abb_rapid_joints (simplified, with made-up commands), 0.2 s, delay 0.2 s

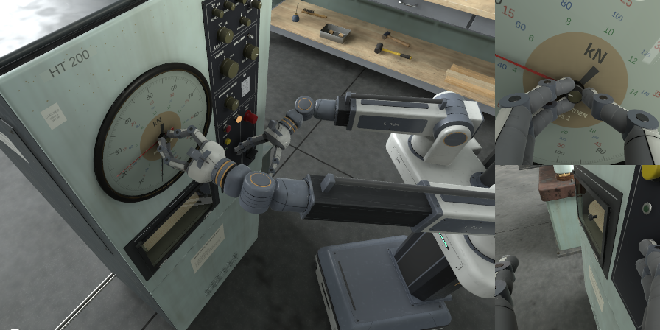R joints 20 86 21 66 -55 13, 654 -191 1087, 77 52 -37, 54 -84 -4, 126, tips 0 -75 146, 12 74 147, -12 74 147. L joints -6 103 250 74 -41 45, 875 -69 1357, 71 -70 0, -64 -64 42, 6, tips 0 12 144, 12 -11 146, -12 -11 145. Torso joints 701. Camera 776 457 1906, -10 -61 -79, -99 15 0
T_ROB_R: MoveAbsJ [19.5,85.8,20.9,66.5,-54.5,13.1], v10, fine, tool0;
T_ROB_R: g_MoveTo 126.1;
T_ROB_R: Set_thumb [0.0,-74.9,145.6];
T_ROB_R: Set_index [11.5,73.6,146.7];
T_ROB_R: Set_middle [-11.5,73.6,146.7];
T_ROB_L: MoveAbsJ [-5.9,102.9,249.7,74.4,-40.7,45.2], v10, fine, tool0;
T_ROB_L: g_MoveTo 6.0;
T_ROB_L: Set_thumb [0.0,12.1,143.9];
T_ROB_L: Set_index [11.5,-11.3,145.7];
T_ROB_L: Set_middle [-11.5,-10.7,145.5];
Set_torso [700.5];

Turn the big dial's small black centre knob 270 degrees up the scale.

T_ROB_L: MoveAbsJ [-5.8,102.6,249.1,75.0,-40.8,-7.4], v20, fine, tool0;
T_ROB_L: g_MoveTo 0.0;
T_ROB_L: Set_thumb [0.0,-6.5,134.7];
T_ROB_L: Set_index [11.5,4.5,138.7];
T_ROB_L: Set_middle [-11.5,4.8,138.6];
